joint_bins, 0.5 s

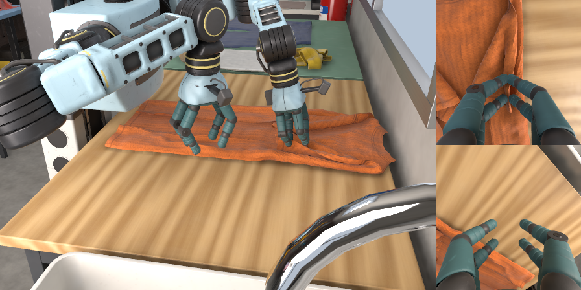R joints 108 84 -86 135 -73 104 12, 325 -292 970, 0 0 -100, -76 -65 0, 36, tips 19 -26 131, 19 26 131, -19 26 131, -19 -26 131. L joints 100 -2 -99 77 -92 78 -17, 492 -99 891, 26 -3 -97, -12 -99 0, 0, tips 18 4 132, 19 -7 132, -19 -8 129, -19 8 129. Torso joints 604. Base. Camera 498 -976 1335, -19 86 -47, 98 21 -1

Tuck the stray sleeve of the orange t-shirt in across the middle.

128 128 128 128 128 128 128 82 128 128 128 128 128 128 128 128 128 128 128 128 129 129 129 128 129 129 127 0 128 121 122 128 138 117 128 138 118 128 118 119 128 128 128 128
